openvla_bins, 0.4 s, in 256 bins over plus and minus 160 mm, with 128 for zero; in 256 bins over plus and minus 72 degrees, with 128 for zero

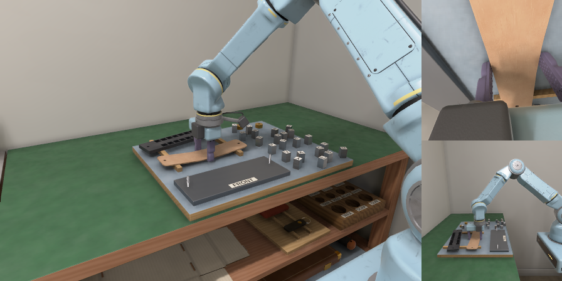R -3 40 783, 0 93 37, -50 -32 81, 60. Camera 363, 0 -93 -37

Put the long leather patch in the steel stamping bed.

129 104 117 128 128 128 205
